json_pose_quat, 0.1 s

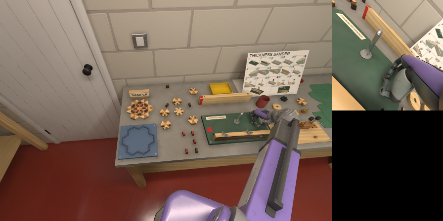R 698 -143 30, 0 -1 -100, 83 56 0, 1, tips 18 32 104, 18 63 104, 7 33 75, -8 29 68, -17 31 60. Base. Camera 25 195 831, 57 20 -80, 33 -94 0
{"arm": {"position": [0.698, -0.143, 0.030], "rotation": [0.003, 0.469, 0.883, -0.004], "gripper": 0.001, "thumb": [0.018, 0.032, 0.104], "index": [0.018, 0.063, 0.104], "middle": [0.007, 0.033, 0.075], "ring": [-0.008, 0.029, 0.068], "little": [-0.017, 0.031, 0.060]}, "base": [0.000, 0.000, 0.000]}

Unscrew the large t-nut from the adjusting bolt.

{"arm": {"position": [0.698, -0.141, 0.026], "rotation": [0.000, 0.245, 0.969, -0.001], "gripper": 0.000, "thumb": [0.018, 0.033, 0.102], "index": [0.019, 0.059, 0.102], "middle": [0.007, 0.032, 0.075], "ring": [-0.008, 0.029, 0.066], "little": [-0.016, 0.031, 0.061]}}
